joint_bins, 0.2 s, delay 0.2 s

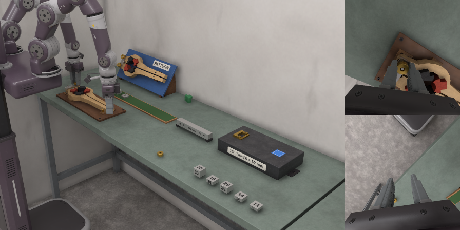R joints 59 20 25 122 -1 13 -20, 208 -433 193, -1 1 -100, 61 79 0, 38. L joints 5 40 42 87 0 12 -164, 413 217 68, 0 0 -100, 35 -94 0, 26. Torso joints 866. Base. Camera -688 -1811 961, 60 66 -44, 74 -67 0

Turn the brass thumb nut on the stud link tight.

128 128 128 128 128 128 128 103 128 128 128 128 129 128 183 110 128 128 128 128
